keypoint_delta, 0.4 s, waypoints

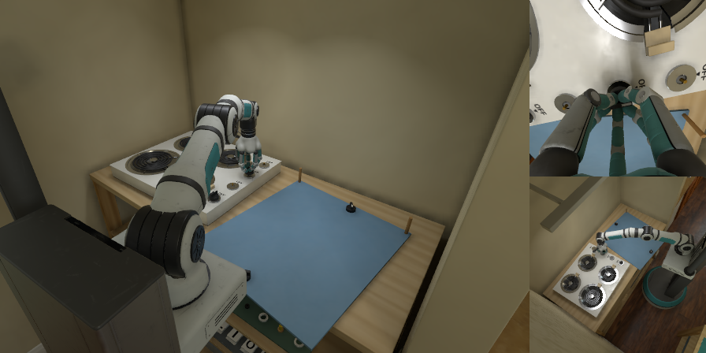R -55 655 1170, 0 100 1, 97 0 -23, 9, tips 0 -12 146, 15 -6 146, 8 14 145, -6 8 146, -18 -6 145. Base. Camera 761, 1 51 86, 100 -2 0

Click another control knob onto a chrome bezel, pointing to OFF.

R500502501509501498491501502t498508496i490513492m499486493r502485491l516505490
